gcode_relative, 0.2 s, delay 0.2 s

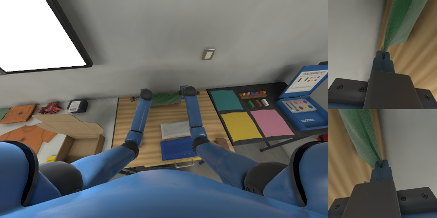R 714 -141 1000, 68 9 -73, 72 10 68, 3. L 672 159 1004, 62 25 -74, -74 -12 -66, 4. Base. Head 0 56. Camera 102 0 1662, 56 0 -83, 0 -100 0

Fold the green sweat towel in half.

T1 G91 G1 X-18.2 Y-2.5 Z-15.0 A0.0 B0.0 C0.0 S0.4
T2 G91 G1 X-18.5 Y-1.8 Z-15.9 A0.0 B0.0 C0.0 S0.9
